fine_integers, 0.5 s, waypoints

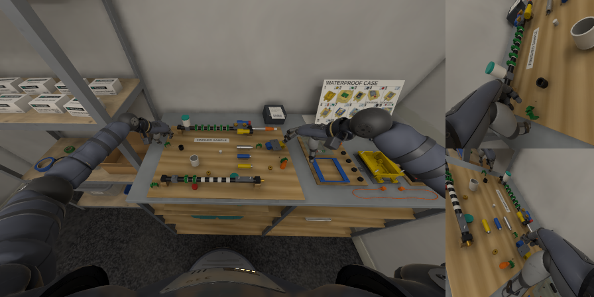R 480 -283 202, 0 0 -100, 83 56 0, 96, tips 15 -12 123, 21 106 124, 4 106 125, -13 107 122, -28 104 102. L 665 300 63, 16 13 -98, -64 77 -1, 26, tips 15 -19 124, 15 -75 125, 6 -43 74, -10 -40 66, -21 -40 59. Base. Head 0 50. Camera 127 0 631, 64 0 -77, 0 -100 0
48040,-28327,20178,14692,27732,-10,9600,1500,-1208,12305,2111,10568,12423,395,10635,12531,-1254,10673,12161,-2816,10439,10221,66485,29952,6341,-10053,27644,966,2554,1536,-1851,12440,1544,-7461,12548,588,-4349,7402,-993,-3996,6607,-2101,-3955,5939,0,0,0,-29,8730

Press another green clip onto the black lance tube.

48060,-28334,20153,14693,27737,-10,9600,1492,-1200,12307,2112,10562,12425,393,10631,12533,-1256,10665,12164,-2816,10434,10224,66494,30028,5471,-10123,27615,991,2500,1554,-1844,12437,1537,-7428,12548,574,-4400,7368,-997,-4016,6544,-2145,-3942,5880,9,0,-1,-3,8726
